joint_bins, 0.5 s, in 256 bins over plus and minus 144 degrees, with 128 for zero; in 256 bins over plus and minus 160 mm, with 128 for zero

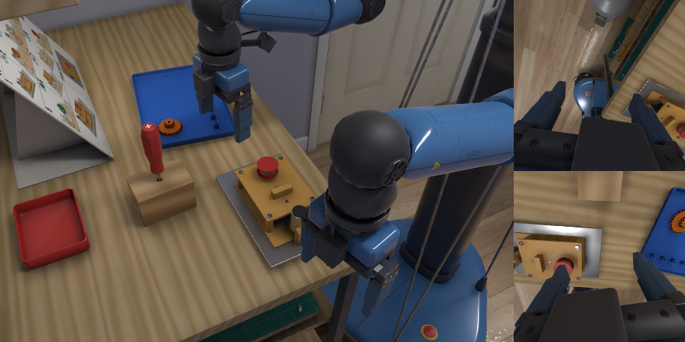R joints 5 6 106 0 -111 -5, 461 -249 156, 0 0 -100, 0 -100 0, 94. L joints -12 24 85 0 -108 12, 562 116 178, 0 0 -100, 0 -100 0, 94. Torso joints 841. Base. Camera 871 301 723, -46 -52 -72, -75 66 0

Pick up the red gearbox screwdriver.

129 128 128 128 128 127 255 127 128 128 128 128 129 255 128 129 100 128
